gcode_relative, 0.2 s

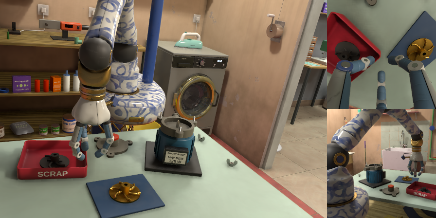R 562 -177 84, -1 -1 -100, 97 23 -1, 33, tips 0 -25 146, 21 12 147, -21 12 146. Base. Camera 1257 -263 486, -87 34 -35, 31 94 14

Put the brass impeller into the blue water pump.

G91 G1 X32.4 Y32.8 Z0.0 A0.0 B0.0 C0.0 S33.7
